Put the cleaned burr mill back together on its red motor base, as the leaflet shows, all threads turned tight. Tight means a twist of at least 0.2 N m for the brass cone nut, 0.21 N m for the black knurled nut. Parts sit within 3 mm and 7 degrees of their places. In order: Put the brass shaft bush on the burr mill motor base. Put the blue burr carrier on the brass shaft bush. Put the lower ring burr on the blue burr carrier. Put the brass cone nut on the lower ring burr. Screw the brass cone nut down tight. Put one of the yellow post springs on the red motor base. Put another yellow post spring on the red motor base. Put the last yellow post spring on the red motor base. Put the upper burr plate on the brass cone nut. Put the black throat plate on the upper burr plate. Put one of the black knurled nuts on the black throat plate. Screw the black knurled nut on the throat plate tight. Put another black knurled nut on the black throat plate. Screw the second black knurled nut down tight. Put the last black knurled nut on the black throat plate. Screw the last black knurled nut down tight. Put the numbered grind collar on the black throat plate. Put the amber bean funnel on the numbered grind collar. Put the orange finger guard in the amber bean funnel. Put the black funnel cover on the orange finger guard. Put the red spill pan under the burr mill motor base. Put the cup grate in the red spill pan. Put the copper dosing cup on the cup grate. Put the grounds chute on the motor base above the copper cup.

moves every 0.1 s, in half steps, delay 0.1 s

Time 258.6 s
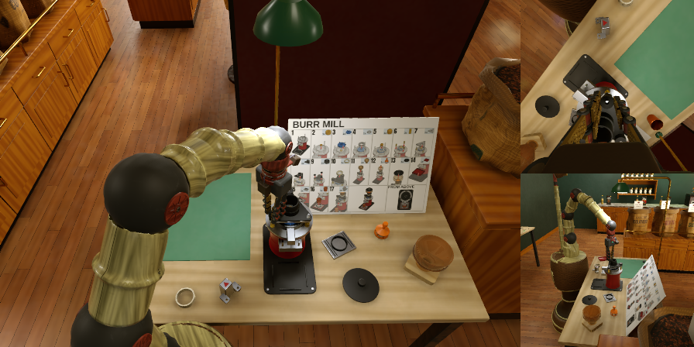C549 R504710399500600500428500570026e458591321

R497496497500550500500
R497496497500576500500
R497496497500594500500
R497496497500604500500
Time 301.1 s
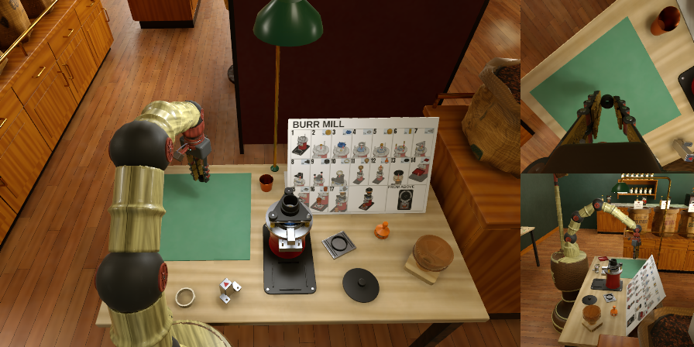C549 R444730453500600501584501445025e442610361

R585450446497526500500
R585450446499526498500
R585450446499528498500
R585450446499528498500
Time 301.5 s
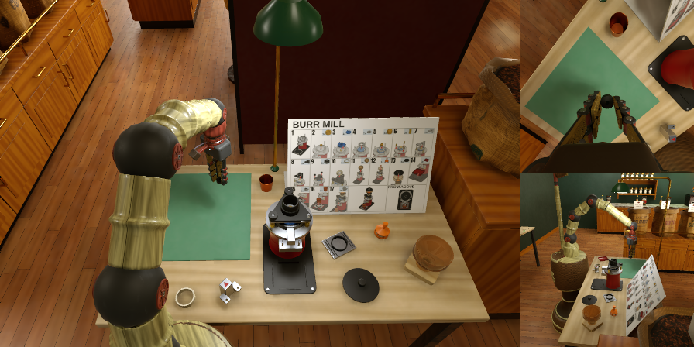C549 R462720442499600501571501430025e449602350

R585450446499528498500
R585450446499526498500
R585450446499526498500
R586450448499528498500
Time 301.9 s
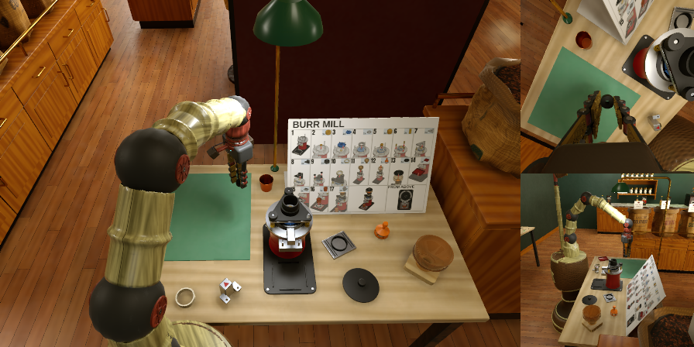C549 R480710431499600501556501417025e454596339

R585450446499528498500
R585450446499528498500
R587454445499528498500
R589460445497528500500
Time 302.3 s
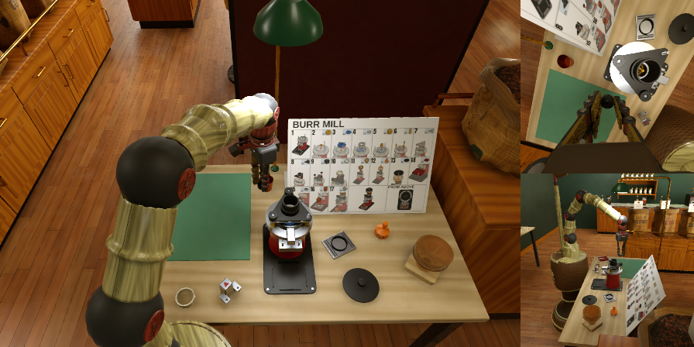C549 R498700420499600501538501407025e458593330

R589476445497528500500
R589490445499528498500
R582504449499526498500
R570510456499522498500
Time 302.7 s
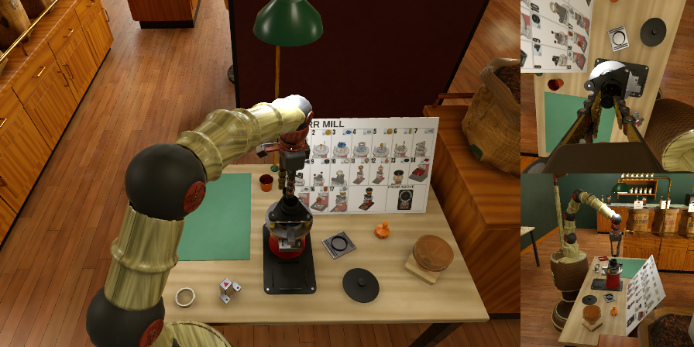C549 R517695409499600501518501402025e463592326

R552522465499516498500
R535532474500512497500
R522532482500508497500
R512524490
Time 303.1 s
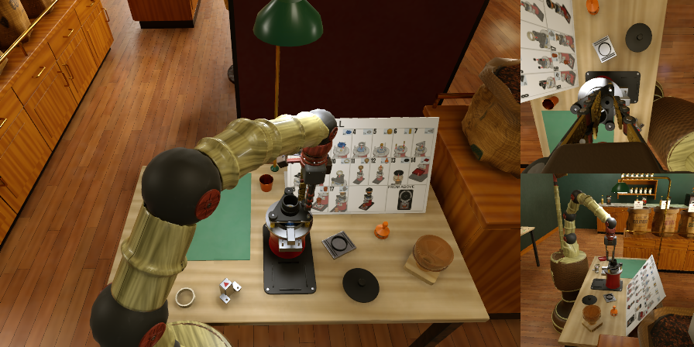C549 R529700401499600501505501400025e468593325

R506514495
R502508496
hold
hold
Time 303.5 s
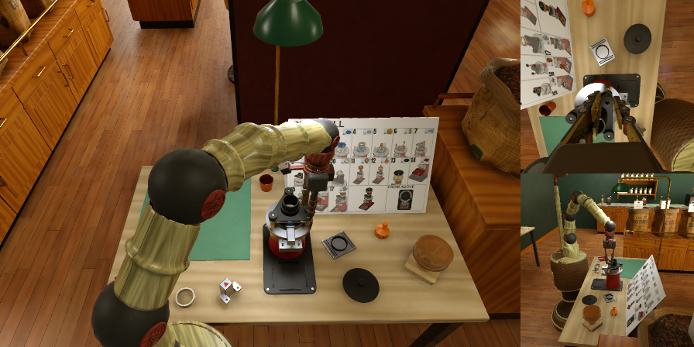C549 R531705400500600500503500400025e470594326

hold
R500496497500502500500
R500498497
R500500497500500500500
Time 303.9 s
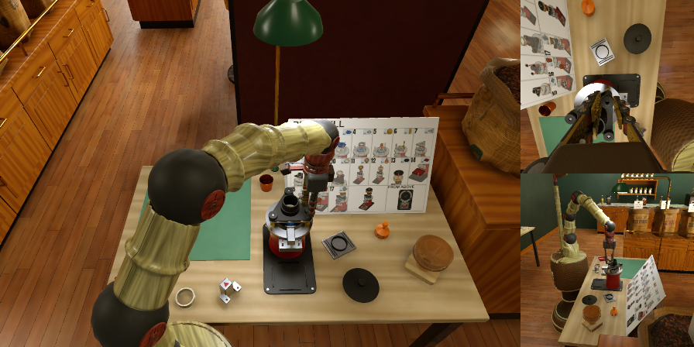C549 R531705400500600500503500400025e470594326

R499504496500498497500
R499506496
R497506497
R500506497
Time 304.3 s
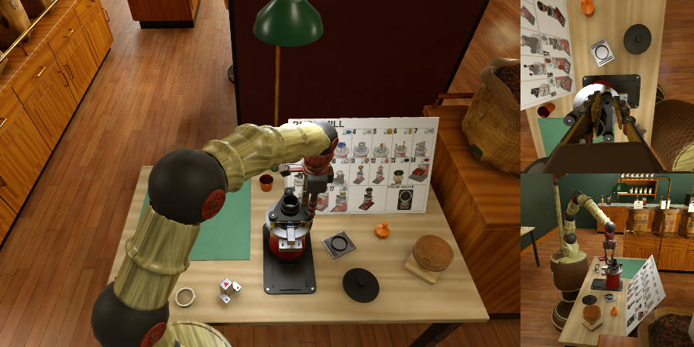C549 R531706400501600500503500400025e470594326

R500508497
R499508496
R499510496
R499514498
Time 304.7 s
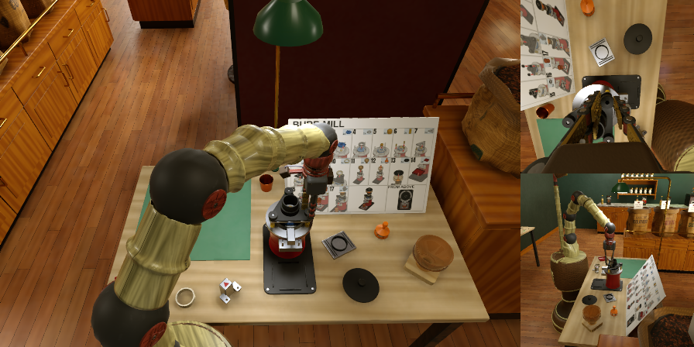C549 R531708400501600500503500400025e470595327

R499508498
R500496497
hold
hold
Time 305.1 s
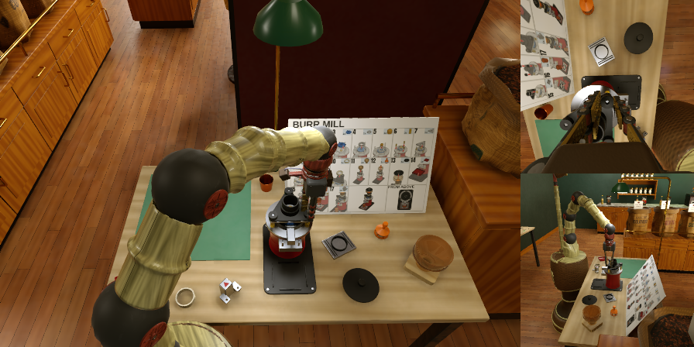C549 R531710400501600500503500400025e471595327

hold
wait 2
R499496498500508500500
R499496498500522500500
R499496498500550500500
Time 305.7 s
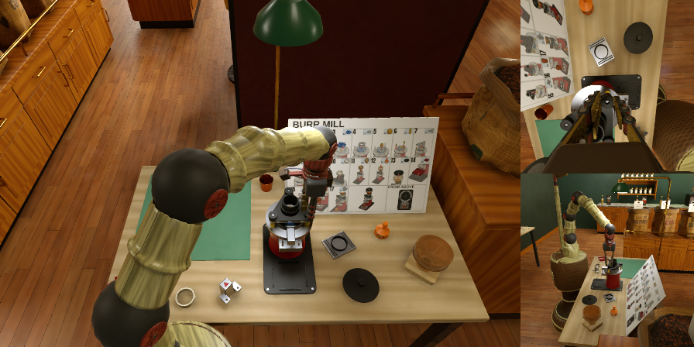C549 R531710400501600500501500400025e471595327

R499496498502578499500
R499496498502596499500
R500496500503606500500
R500496500503608500500
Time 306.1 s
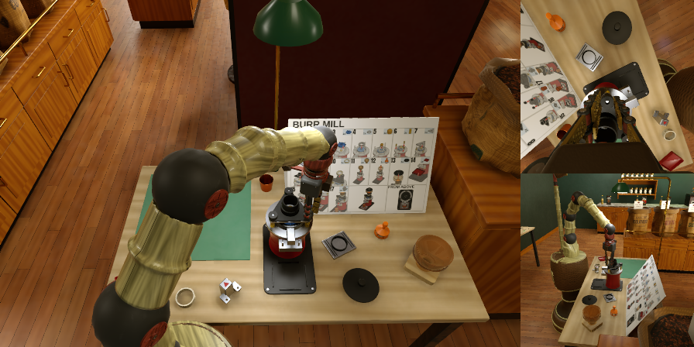C549 R531710400501600500460500408025e471595327

R500496500502610499500
R500494500502610499500
R500494500502608499500
R500494500503602497500
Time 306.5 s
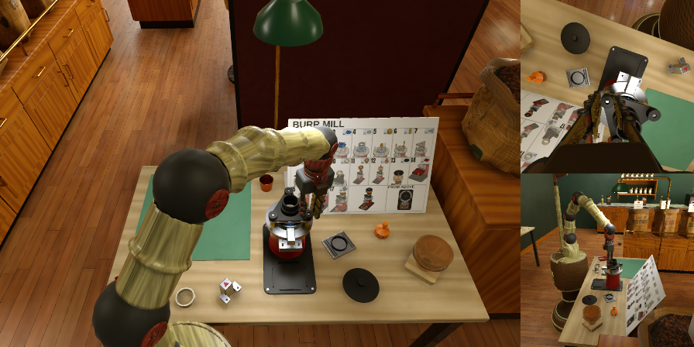C549 R531710399500600499403500474025e471595328

R501494502503592497510
R501494502502564499507
R503494500502534499500
R503494500502506499500
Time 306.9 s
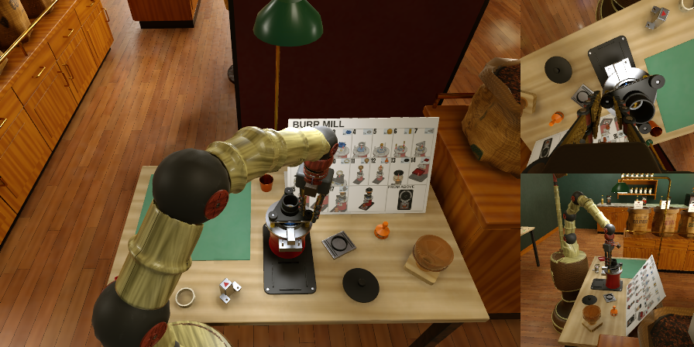C549 R531710399500600500406500533025e471595327

R503494500502484499500
R497498497500452500500
R496496495500424500500
R497496497500406500500
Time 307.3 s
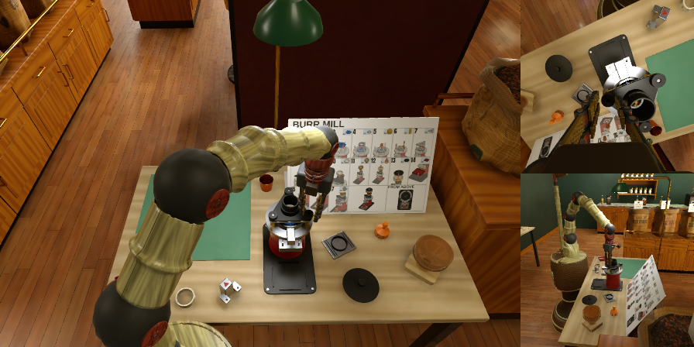C549 R531710400500600500403500526032e471595327

R500496497500398500500
R500498497500396500500
R500496497500396500500
R497496497500396500500
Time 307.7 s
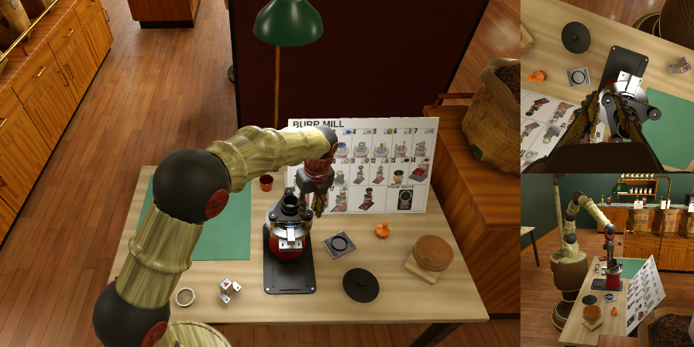C549 R531710400500600500410500455032e471595327

R497496497500396500500
R499498496500402500500
R500496497500412500486
R500496497498438501500
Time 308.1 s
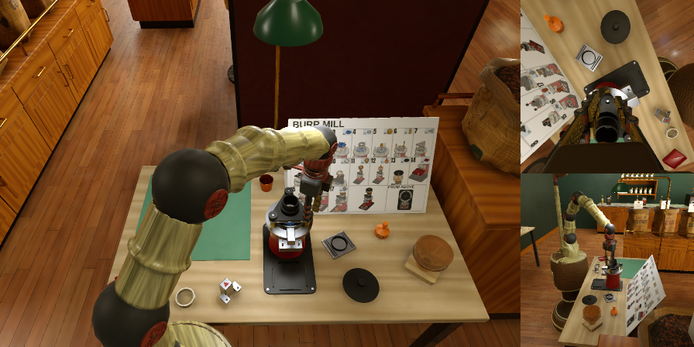C549 R531710400501600500465500406032e471595327

R499496498498466501500
R499498498500494500500
R500496497502516499500
R499496496502548499500
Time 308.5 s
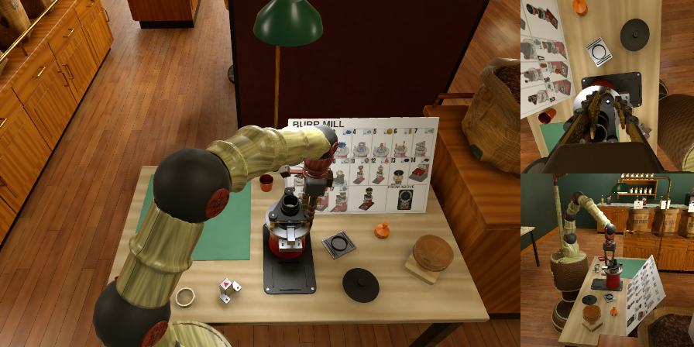C549 R531710400500600500493500400031e471595328

R499496498502576499500
R500496500502594499500
R500496500503602500500
R500496500503606500490
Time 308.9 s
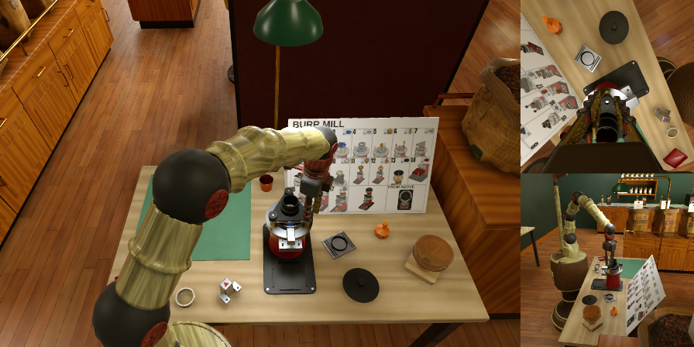C549 R531710399501600499448500415026e471595327

R500496500502608499500
R501496502502606499500
R501496502502604499500
R501496502503600497500
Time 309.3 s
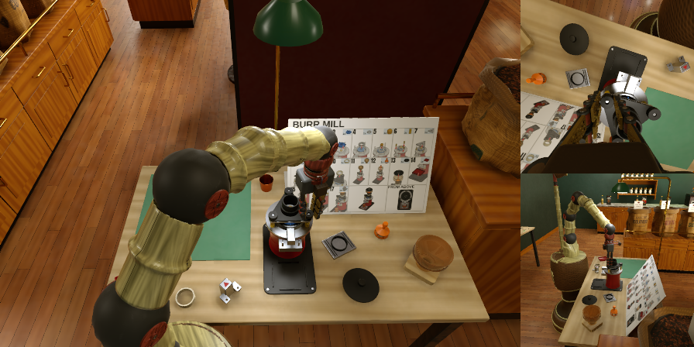C549 R531710399500600499403500475026e471595328

R501496502503590497510
R503496500502564499506
R503496500502536499500
R503496500502508499500
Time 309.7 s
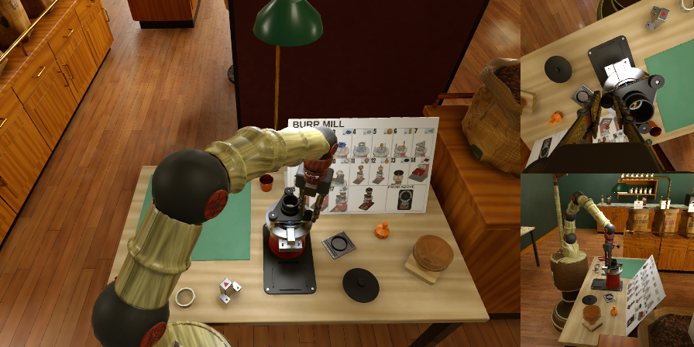C549 R531710400500600500407500536026e471595327

R503496500502484499500
R503496500502452499500
R503496500502424499500
R502496499502406499500
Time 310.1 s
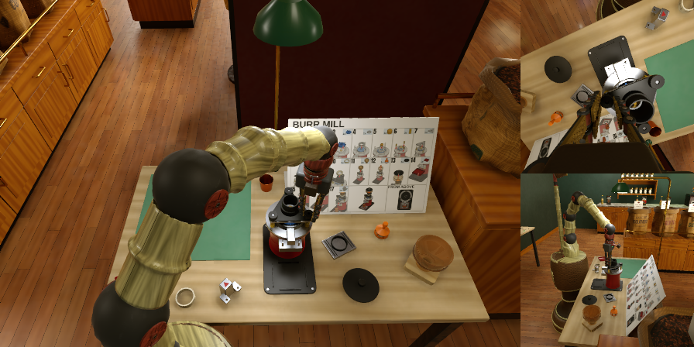C549 R531710400500600500403500526026e471595328

R499496496500398500500
R498496494500396500500
R497496497500396500500
R499496498500396500500
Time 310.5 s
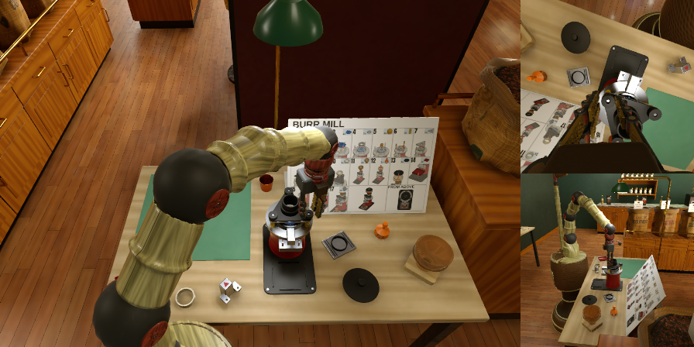C549 R531710400500600500407500464032e471595327

R500496497500396500500
R500498497500400500500
R499498496500412500486
R497496497500438500500
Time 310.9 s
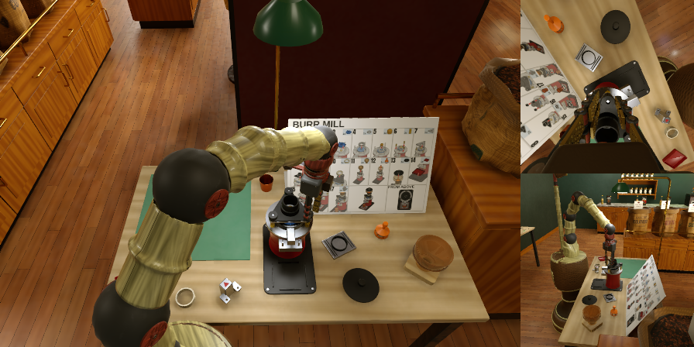C549 R531710400500600500465500406032e471595327

R500496497500466500500
R500496497500494500500
R500496497500518500500
R499496498500548500500
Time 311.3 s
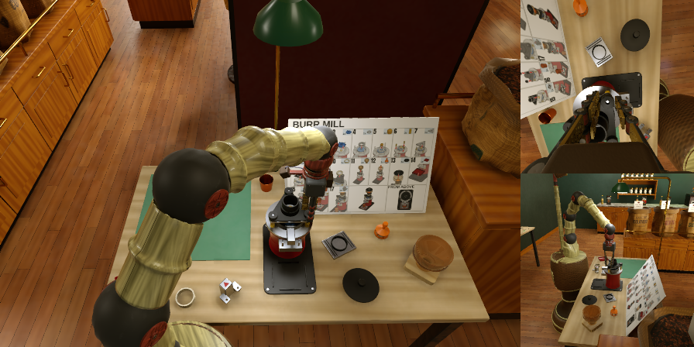C549 R531710400500600500495500400032e471595327

R499496498502576499500
R498496501502594499500
R498496501502602499500
R498496501502606499490
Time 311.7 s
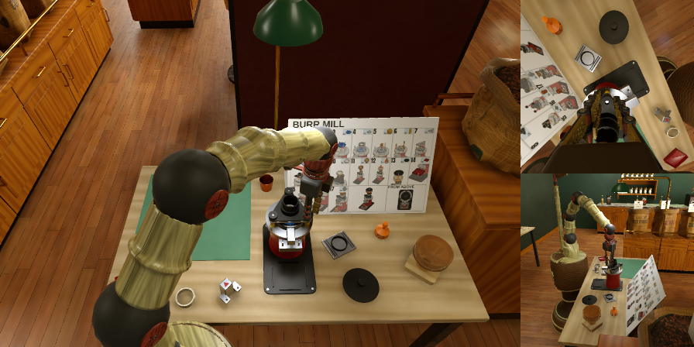C549 R531710399500600500456500410026e471595327

R500496500502606499500
R501496502503606500500
R501496502503606497500
R501496502503602497500
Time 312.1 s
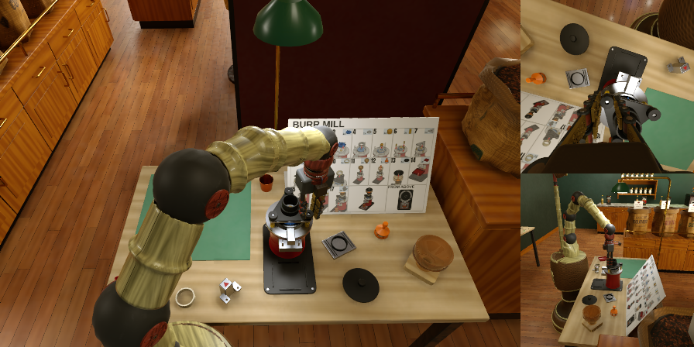C549 R531710399500600499403500475025e471596328

R501496502503590497510
R503496500502564499507
R504496502502536499500
R503496500502516499500
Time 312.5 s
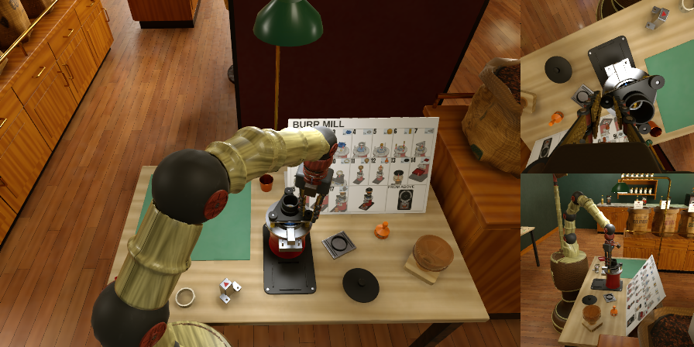C549 R531710399500600500407500536025e471595327

hold
hold
hold
hold
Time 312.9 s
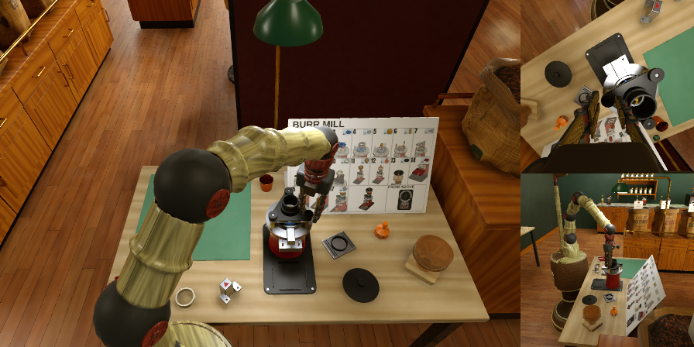C549 R531710400500600500410500543032e471595327

hold
hold
hold
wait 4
R497496497500492500500
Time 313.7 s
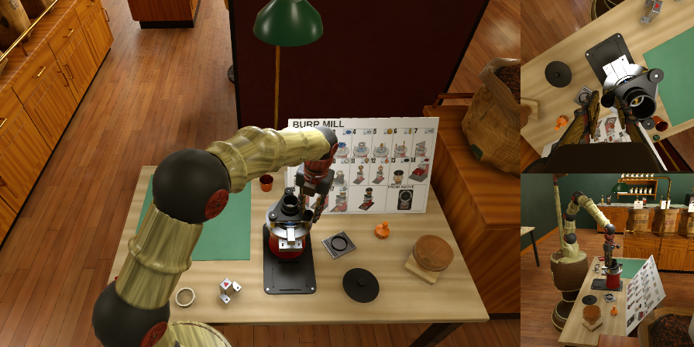C549 R531710400500600500410500543032e471595327

R497496497500478500500
R499498498500450500500
R500498497500424500500
R500496497500408500500
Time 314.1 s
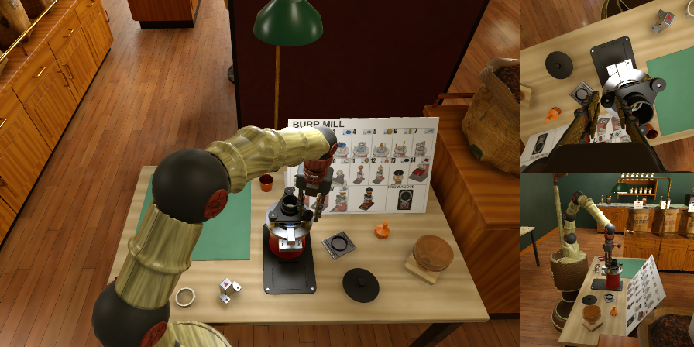C549 R531710400500600500402500518032e471595327

R500496497500400500500
R497496497500396500500
R497496497500394500500
R500496497500394500500
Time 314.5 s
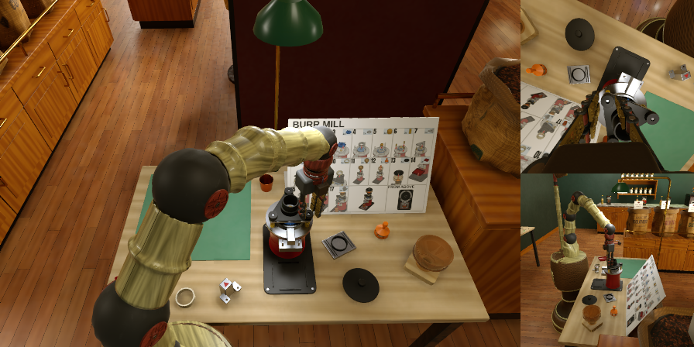C549 R531710400501600500415501447032e471595327

R500496497498396501500
R500498497498402501500
R499498498500412500486
R497496497500438500500
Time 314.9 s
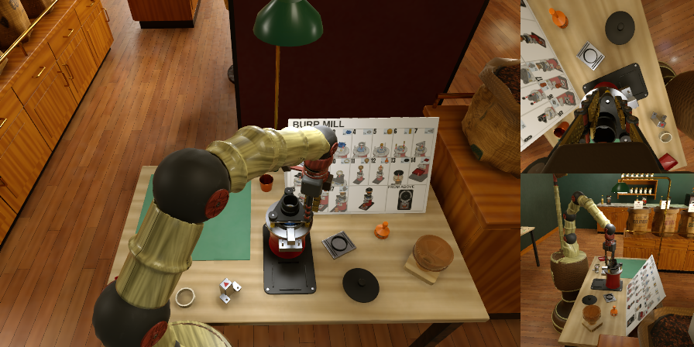C549 R531710400500600500473500404032e471595327

R499496496500468500500
R500496497500496500500
R500498497500516500500
R499496498500548500500
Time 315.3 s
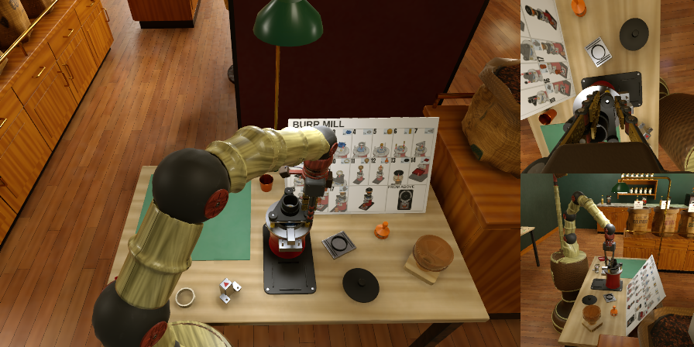C549 R531710400500600500493500400030e471595327

R499496498502576499500
R499496498502594499500
R499496498502602499500
R499498498502604499490
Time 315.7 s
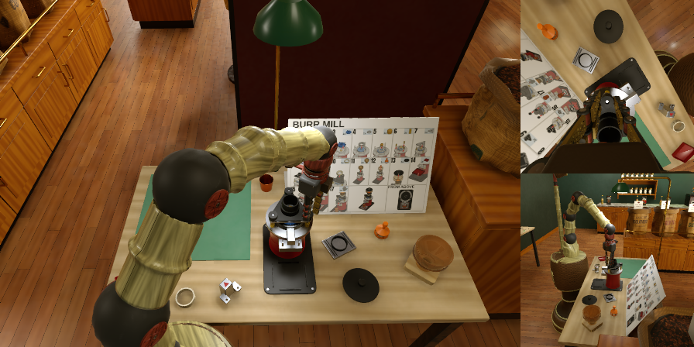C549 R531710400500600500439500421026e471595327

R499498498502606499500
R500498500502606499500
R500498500503604500500
R500498500502598499500
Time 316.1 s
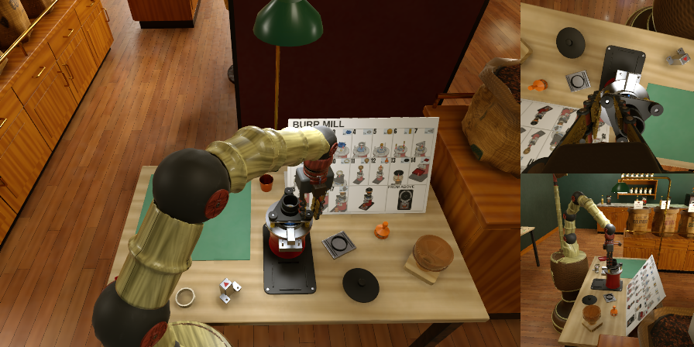C549 R531710400500600499401500485026e471595328

R500498500502590499510
R502496499502564499506
R502496499502534499500
R500496497502506499500
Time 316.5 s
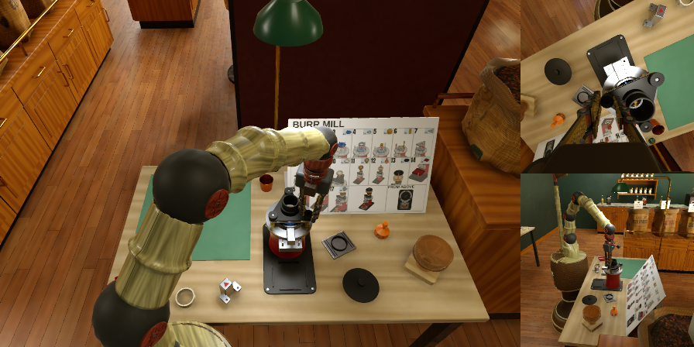C549 R531710400500600500408500539027e471595328

R499498496502484499500
R497496497500452500500
R497496497500424500500
R499496498500406500500
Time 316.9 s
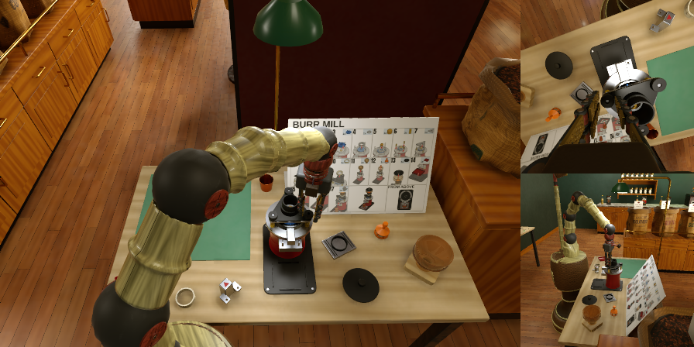C549 R531710400500600500402500519032e471595327

R500496497500398500500
R500496497500396500500
R499496496500396500500
R499496496498396501500
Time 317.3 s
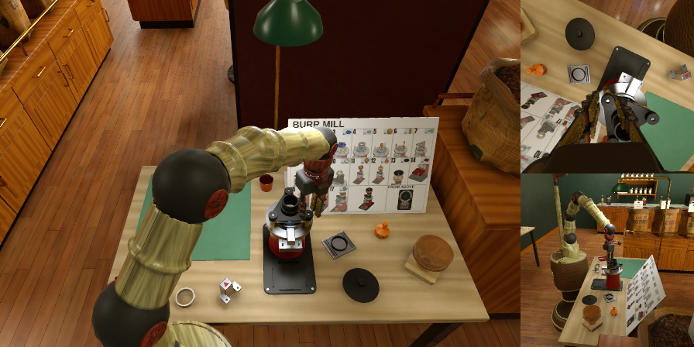C549 R531710400501600500415501447032e471595327

R497496497498396501500
R499498498500402500500
R500498497500412500486
R500496497500438500500
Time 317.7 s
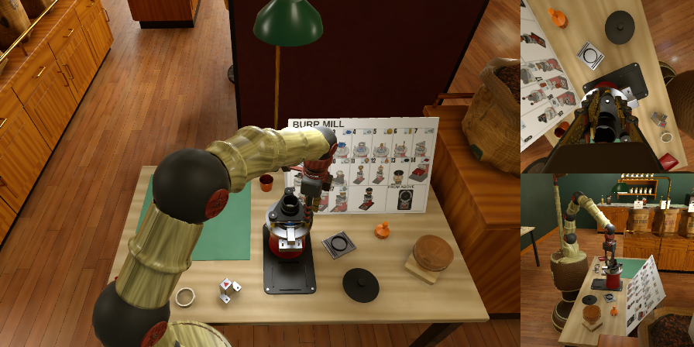C549 R531710400500600500465500406032e471595327

R500496497500466500500
R499496498500494500500
R497496497500516500500
R499496498502548499500
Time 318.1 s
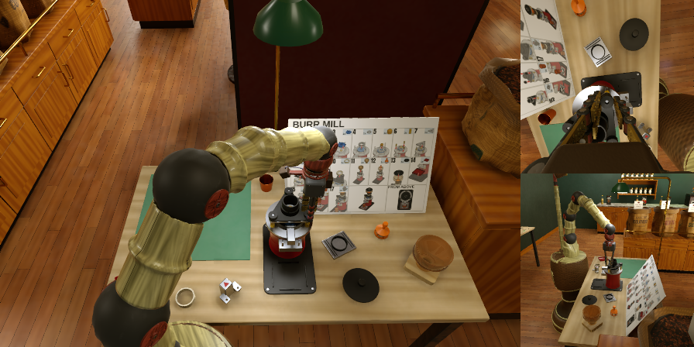C549 R531710400500600500492500400026e471595327

R499496498502576499500
R500496500502596499500
R500496500503604500490
R500496500503606500500
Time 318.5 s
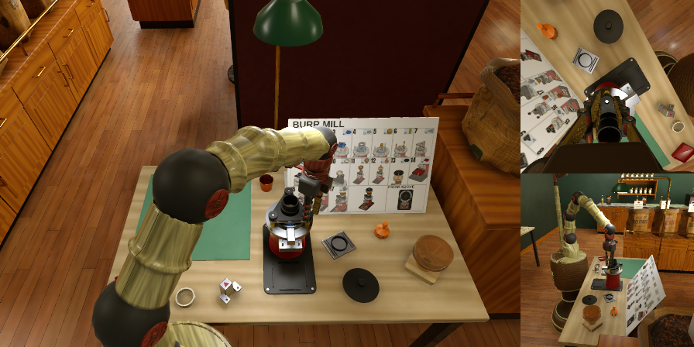C549 R531710399500600499439500420026e471595327

R500496500502606499500
R500496500502606499500
R500496500502606499500
R500496500502600499500
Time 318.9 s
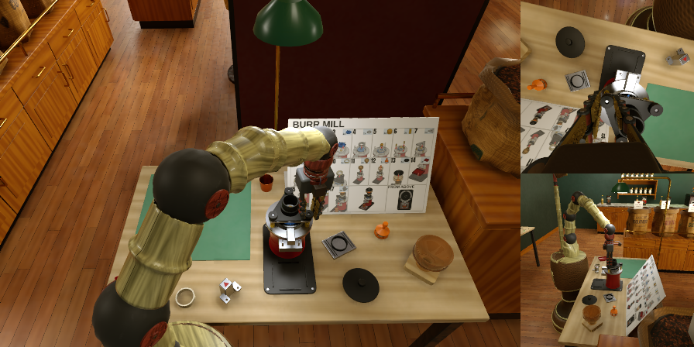C549 R531710400500600500401500485025e471595328

R502496499502590499510
R502496499500564497507
R502496499500534497500
R502496499502506499500
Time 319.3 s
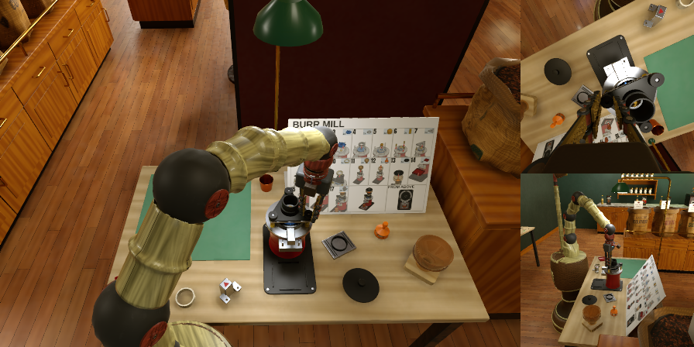C549 R531710400500600500408500539026e471596328

R500498497502484499500
R497498497502454499500
R497496497500426500500
R497494497500406500500
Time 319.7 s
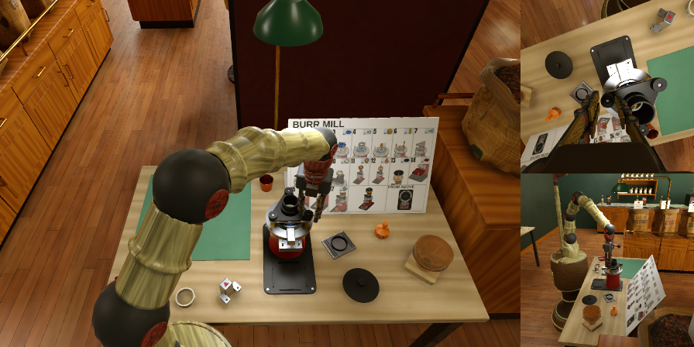C549 R531710400500600501402500519033e471595327

R500496497500398500500
R500498497500396500500
R500498497498396501500
R497496497500396500500
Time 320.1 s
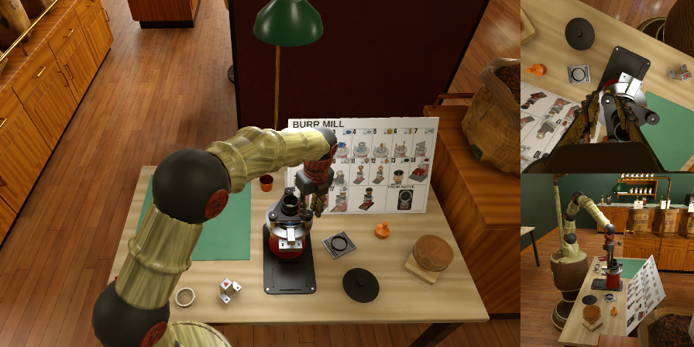C549 R531710400500600500410501456032e471595327

R497496497500396500500
R499496496500402500500
R500496497500412500486
R500496497500438500500
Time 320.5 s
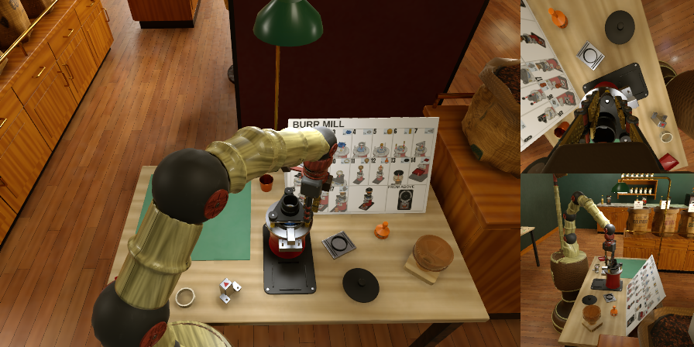C549 R531710400500600500473500404032e471595327

R499496498500466500500
R499496498500486500500
hold
hold
